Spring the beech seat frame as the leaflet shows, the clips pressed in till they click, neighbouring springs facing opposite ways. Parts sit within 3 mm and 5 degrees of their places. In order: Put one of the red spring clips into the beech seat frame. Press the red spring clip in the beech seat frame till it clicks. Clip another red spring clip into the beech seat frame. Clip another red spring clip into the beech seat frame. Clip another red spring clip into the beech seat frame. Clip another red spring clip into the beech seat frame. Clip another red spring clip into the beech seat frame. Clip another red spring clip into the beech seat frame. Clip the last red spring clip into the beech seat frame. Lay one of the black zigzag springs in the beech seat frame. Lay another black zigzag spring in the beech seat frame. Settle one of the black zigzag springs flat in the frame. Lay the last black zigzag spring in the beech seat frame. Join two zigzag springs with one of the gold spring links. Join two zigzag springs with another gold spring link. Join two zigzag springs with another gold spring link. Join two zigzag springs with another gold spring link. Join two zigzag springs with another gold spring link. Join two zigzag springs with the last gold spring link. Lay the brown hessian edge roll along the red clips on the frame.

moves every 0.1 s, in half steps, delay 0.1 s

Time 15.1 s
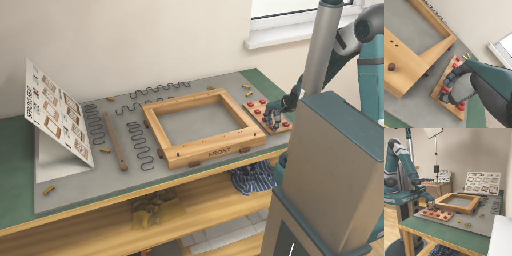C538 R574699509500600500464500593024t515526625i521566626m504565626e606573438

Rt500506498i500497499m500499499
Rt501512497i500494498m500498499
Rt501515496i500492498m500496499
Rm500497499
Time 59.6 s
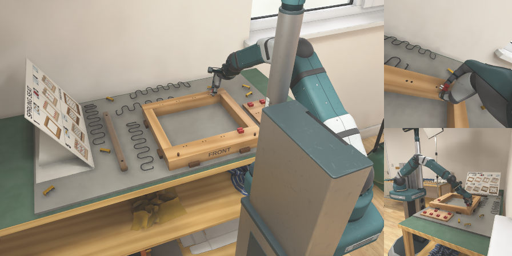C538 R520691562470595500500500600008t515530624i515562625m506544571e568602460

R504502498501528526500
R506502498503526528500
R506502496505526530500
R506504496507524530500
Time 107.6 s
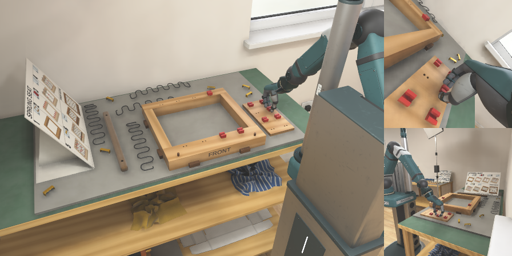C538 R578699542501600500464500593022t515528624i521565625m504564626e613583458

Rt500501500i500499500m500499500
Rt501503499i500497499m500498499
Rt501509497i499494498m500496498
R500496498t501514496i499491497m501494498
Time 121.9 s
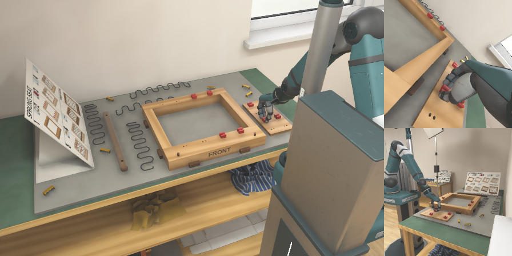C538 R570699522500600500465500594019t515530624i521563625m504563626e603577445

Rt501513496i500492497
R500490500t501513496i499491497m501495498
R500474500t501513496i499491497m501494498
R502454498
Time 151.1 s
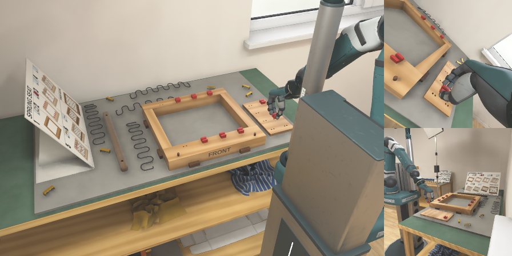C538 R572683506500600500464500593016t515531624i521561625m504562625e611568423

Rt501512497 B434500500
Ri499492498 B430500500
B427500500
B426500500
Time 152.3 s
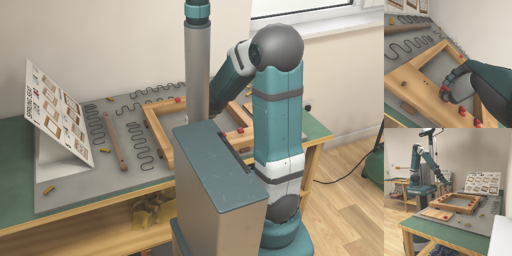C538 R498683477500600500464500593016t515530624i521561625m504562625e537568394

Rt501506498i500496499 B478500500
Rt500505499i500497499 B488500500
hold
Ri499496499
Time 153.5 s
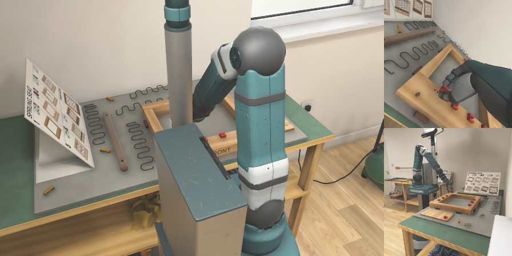C538 R491683474500600500464500593017t515530624i521562625m504562626e527568391

R494510500502500502500t500506499i500497499m500498499
R488520501504500504500t501508498i500496499
R490518500
Ri500495499m500497499
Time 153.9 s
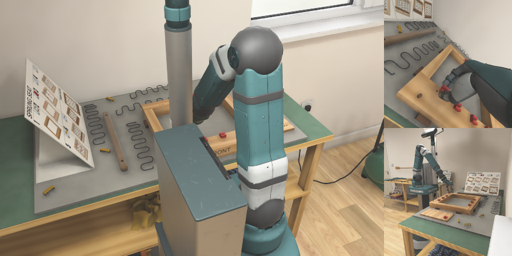C538 R489686474499600502463498593016t515530624i521562625m504562626e526568392

hold
hold
hold
Rt500506499i500496499
Rm500498499
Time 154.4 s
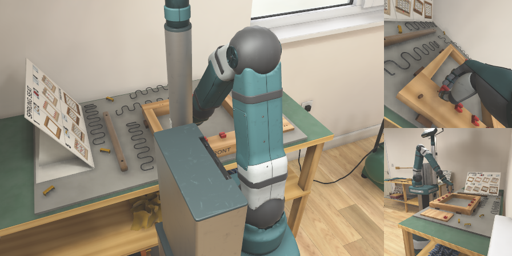C538 R489686474499600502463498593016t515531624i521561625m504562626e526569393

Rt500505499
Rt500505499i499497499
Rt500504499m500499500
Rt500503499i500498499
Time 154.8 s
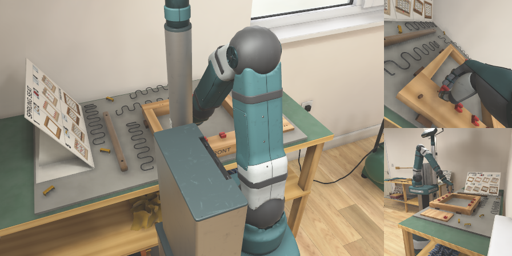C538 R489686474499600502463498593017t515530624i521561625m504562626e526569393

R500506500498500500500
R500512500496502500500t500503499
R500516500t500505499m500498499
R500514500498500500500t501507498i499496499m500497499
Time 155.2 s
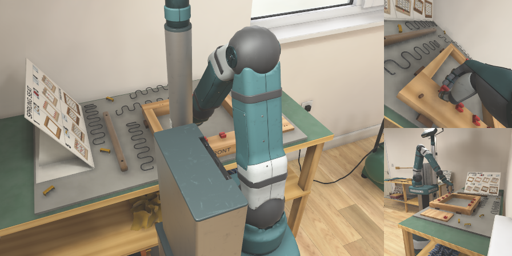C538 R489687474499600501464499593017t515530624i522561625m504562626e525569394

Rt501508498
Ri499495499
hold
hold
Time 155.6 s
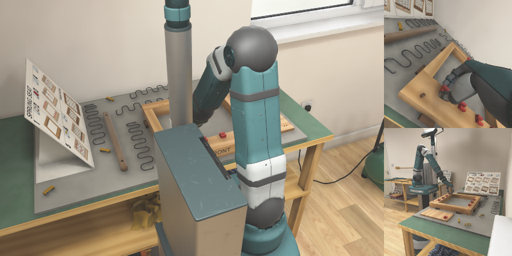C538 R489689474499600500464500593016t515530624i521562625m504562626e525569396

R500506500t501514496i500491497m500495498
R500510500t502523492i500485494m500492496
R500514500t502526490i499483493m501491496
R500512498m501491496
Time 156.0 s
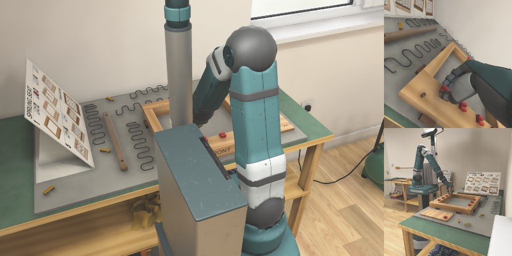C538 R489690474499600500464500593015t515531624i521561625m504561626e524570397

R500510498t502526490
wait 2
R502506500t501513496i500492497m500496498
R502504500t501500500i500499500m500499500
R500502500t500498500i500502500m500502500
R500498500t500496500i500504500m500504500
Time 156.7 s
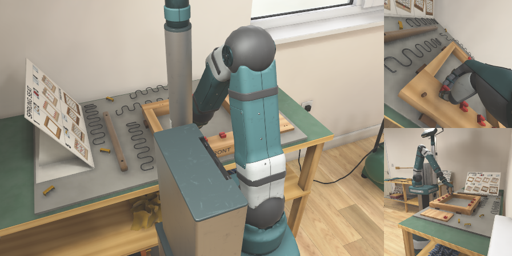C538 R489691474499600500464499593016t515530624i520561625m504561625e524570397

R500484500t500493500i500508500m500509500
R498470504t500493500i500508500m500509500
R489466529t500496500i501506500m500506500
R479472555m500502500
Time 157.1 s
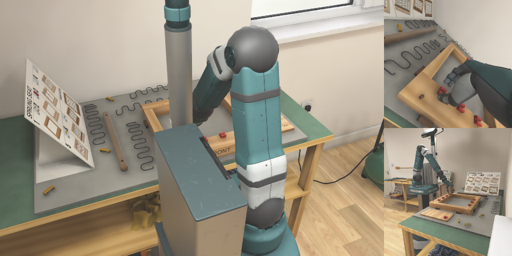C538 R489687475499600500464500593031t515523624i520569625m504570625e525569395

R468484584
R463494596
R461500602
R461502604502498498500
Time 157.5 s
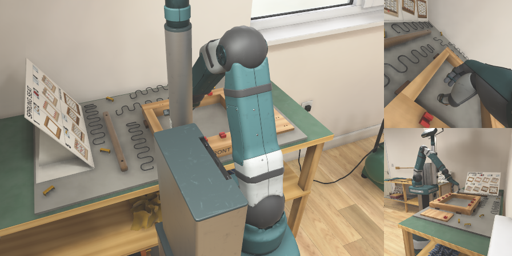C538 R482684492499600499464500593033t515523624i521571625m504571625e522572403

R463500600
R465500594
R472500575
R479502555
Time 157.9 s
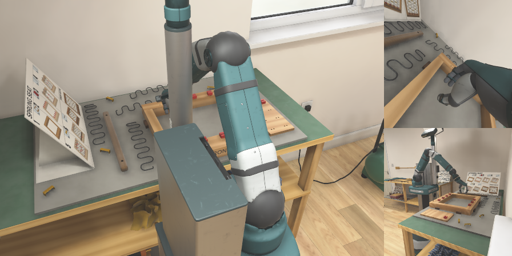C538 R474684512500600499463501593033t515523624i521571625m504571625e516581418

R489500529
hold
hold
hold
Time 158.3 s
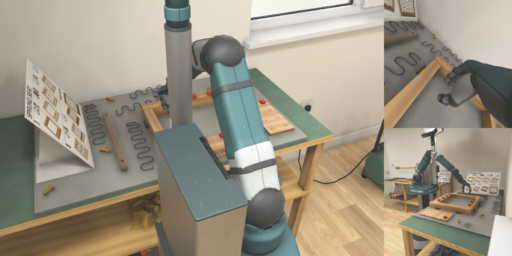C538 R472684517500600500463500593033t515523624i521571625m504571625e514584422

hold
B505500500
B514500500
B524500500
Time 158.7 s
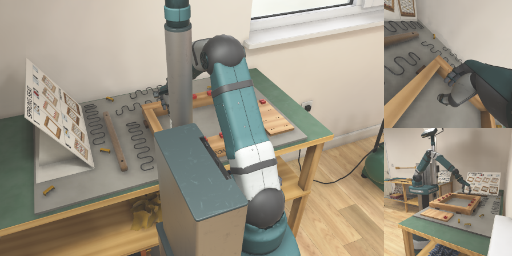C538 R473684517500600500463500593033t515523624i521571625m504571625e515584423

B534500499
B543500499
B552500499
B559500499
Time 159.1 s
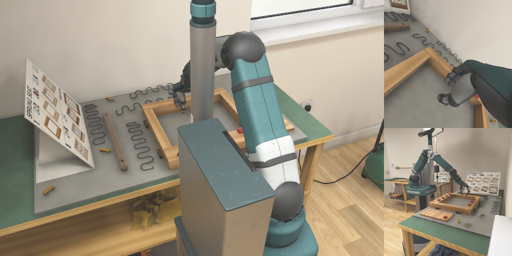C538 R488684523500600500463500593033t515523624i521571625m504571625e527584427

B565500499
B569500499
B571500498
B573500498
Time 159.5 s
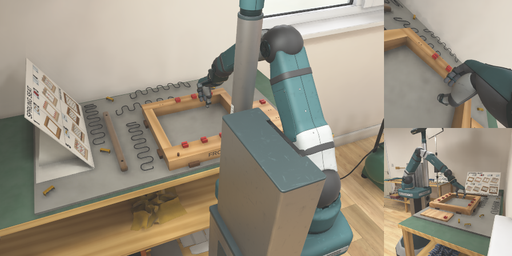C538 R513684532500600500464500593033t515523624i521571625m504571625e551584436

B573500498
B572500499
B568500499
B563500499
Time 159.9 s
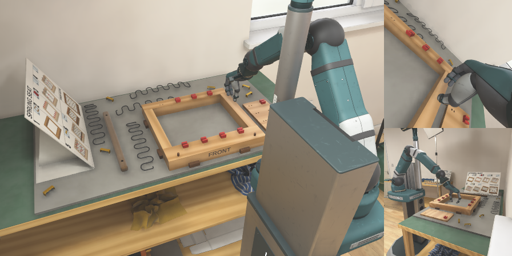C538 R541684543500600500464500593033t515523624i521571625m504571625e579584447

B557500499
B550500499
B542500499
B532500499
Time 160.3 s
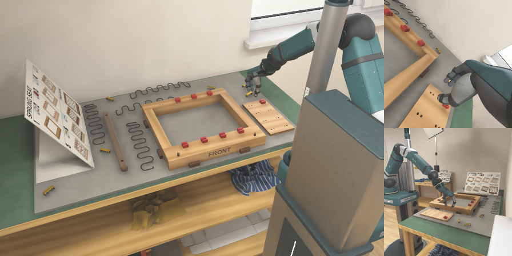C538 R563684551500600500464500593033t515523624i521571625m504571625e601584456

B522500499
B511500500
hold
hold
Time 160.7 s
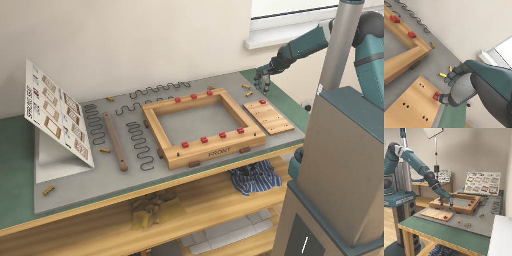C538 R571684554500600500464500593033t515523624i521571625m504571625e611584459

hold
hold
R506518502
R512538505
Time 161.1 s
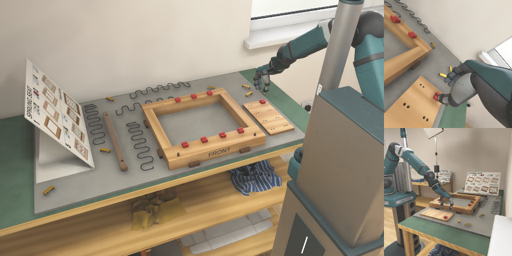C538 R570684554500600500464500593033t515523624i521571625m504571625e611584459

R516552507
R514554507500500498500
R508548504
R504538502
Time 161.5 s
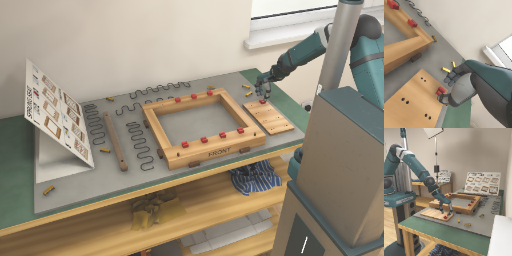C538 R573695555501600500465500594033t515523624i521571625m504571625e610588463

R502522500
hold
hold
hold
hold
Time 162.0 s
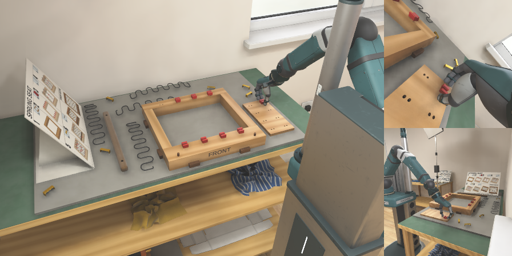C538 R573699556501600500465500594033t515523624i521571625m504571625e609590466

Rt500505500i500491500m500496500
hold
Ri500497500m500495500
Rt500503500i500497500m500495500
Rt500503500
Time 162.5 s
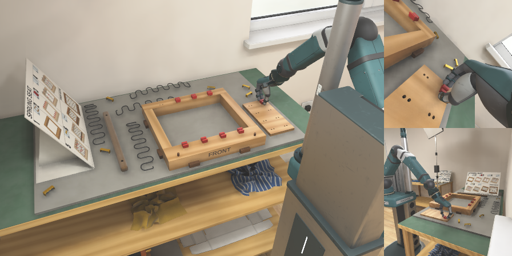C538 R573699556501600500465500594023t515527624i521564625m504566625e609590466

Rt500503500m500497500
Rt500499500i500501500m500501500
Rt500504499i500497499m500499499
Rt501510497i499494498m500497499
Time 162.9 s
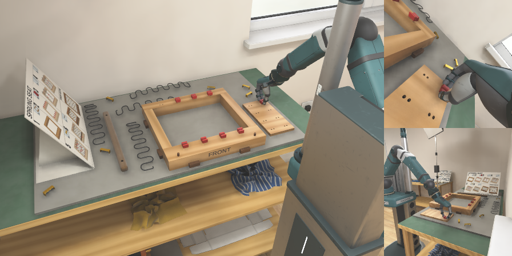C538 R573699556501600500465500594020t515529624i521563625m504564625e609590466

Rt501515496i499490497m500494498
R500492500
R500476500
R498454502
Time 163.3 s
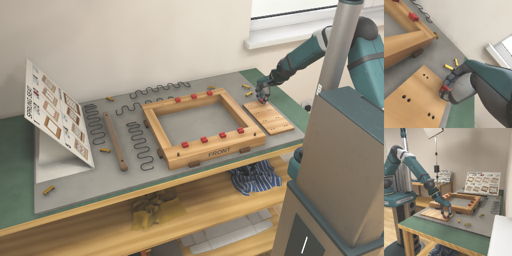C538 R573698556501600500465500594015t516531624i521561625m504562625e610590465

R496438506
R489440529
R477456561
R468476586
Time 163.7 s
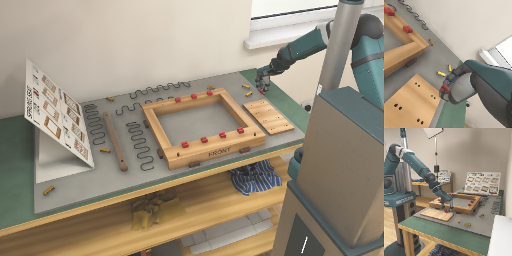C538 R572686559501600500465500594015t515531624i521561625m504562625e611587462

R465486592
R468490580
R475492561
R486496537
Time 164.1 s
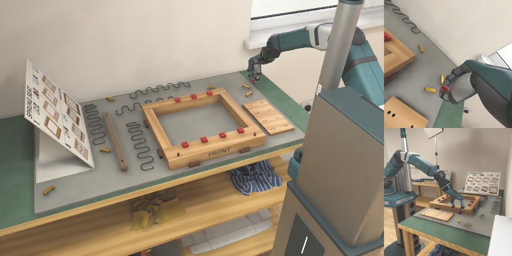C538 R565683577501600499465501593015t515531624i521561625m504562625e607598472

R495498516
hold
hold
hold
B498500500
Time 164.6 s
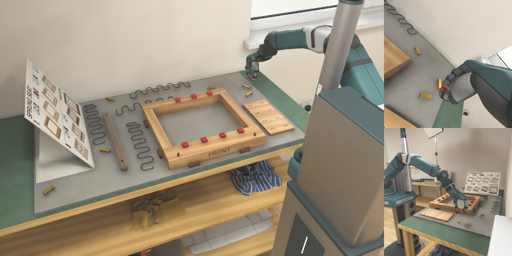C538 R564683580501600500465500594015t515531624i521561625m504562625e606603476

B492500500
B482500500
B471500500
B461500500
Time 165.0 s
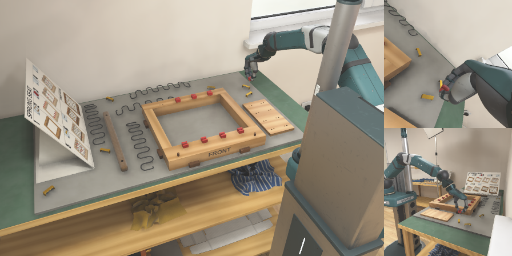C538 R561683579501600500465500594015t515531624i521561625m504562625e603603474

B452500501
B445500501
B439500501
B434500501
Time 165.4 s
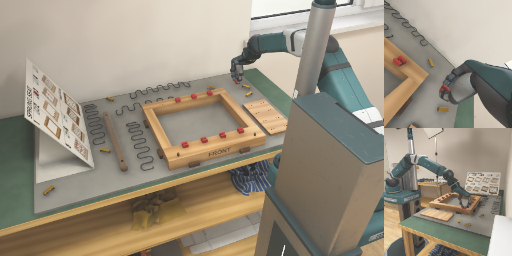C538 R543683572501600500464500593015t515531624i521561625m504562625e585603468

B430500501
B427500501
Rt500512496 B426500501
B427500501
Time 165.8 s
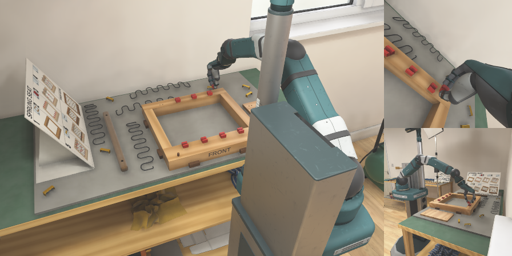C538 R517683562501600500464500593015t515531624i521561625m504562625e559603458

B429500500
B432500500
B438500501
B445500501
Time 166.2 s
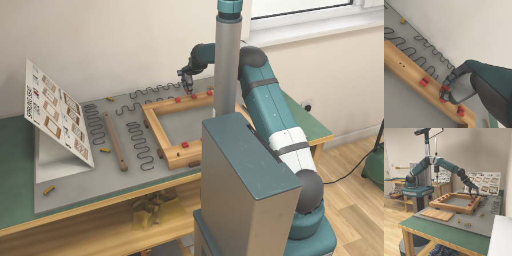C538 R489683552501600500464500593015t515531623i521561625m504562625e531603448

B452500501
B460500500
B469500500
B479500500
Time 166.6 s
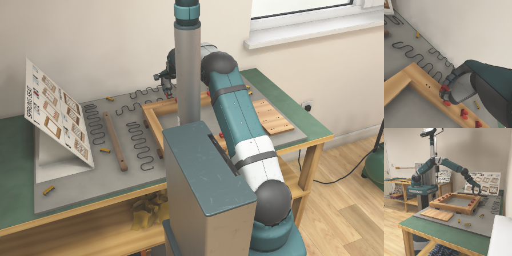C538 R470683544501600500464500593015t515531623i521561625m504562625e512603440

B490500500
hold
hold
R498512496500504504500 B500500500
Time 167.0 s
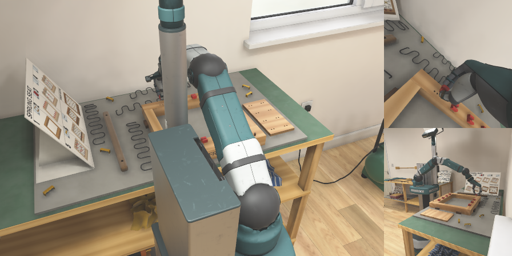C538 R464683543501600500464500593015t515531623i521561625m504562625e507603438

R494522492498506506500
R494518494
R498508498500502502500
hold
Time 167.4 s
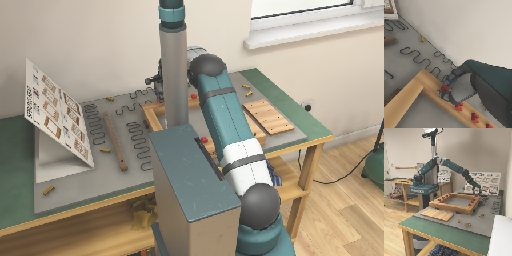C538 R463686542499600499467500594015t515531623i521561625m504562625e507603438

hold
hold
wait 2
R500504498
R500510498502500502500
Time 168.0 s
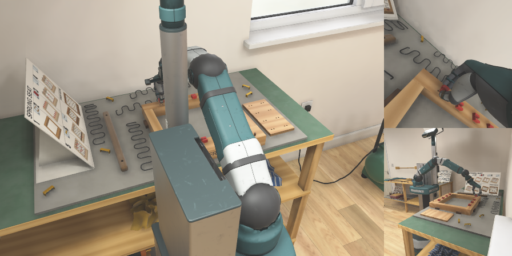C538 R463686542498600500467499594015t515531623i521561625m504562625e507603438

R500514498
R500512500
R500508500
hold
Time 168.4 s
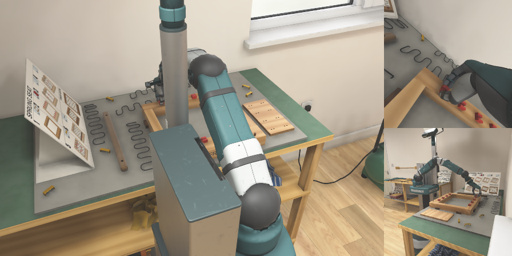C538 R463689542498600501467498594015t515531623i521561625m504562625e507603439

hold
hold
R500504500t501519493i500487495m500493497
R500510500t501523492i500484495m500492497
R500514500i500484494m500491496
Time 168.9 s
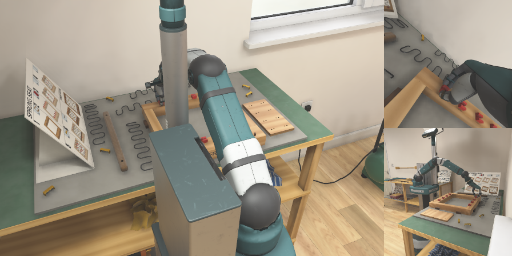C538 R463689542498600501467498594015t515532623i521561625m504562625e506604439

R500512498
R500510498t502524491m501491497
hold
hold
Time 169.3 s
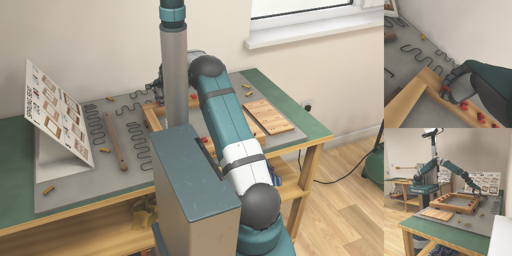C538 R463691542497600501467498594014t515532623i522560625m504562624e506604439

R500506500t501512496i499492497m500496498
R500504500t499500500i500499500m499500500
R500502498t500498500i500502500m499502500
R500498498t500496500i500504500m500504500
R500482498t500494500i500508500m500507500
R500466500t500493500i499509500m500508500
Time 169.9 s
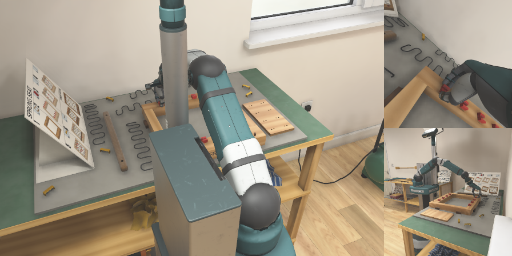C538 R463691542498600501467499594021t515528624i522563625m504565625e506604439

R500460500500496498500t500496501i499506501m500505501
R500468500498494494500
R500480500
Rt501500500
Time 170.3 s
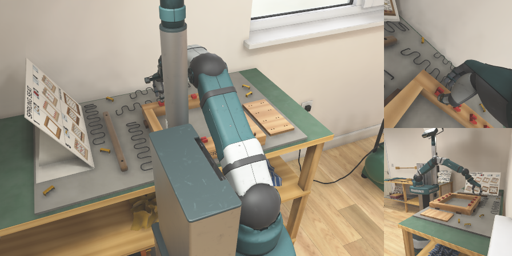C538 R463683542500600500465500594033t514523624i521571626m504571625e507602438

hold
hold
R519498479498502500500
R540494456494504498500
R563488433490506497500
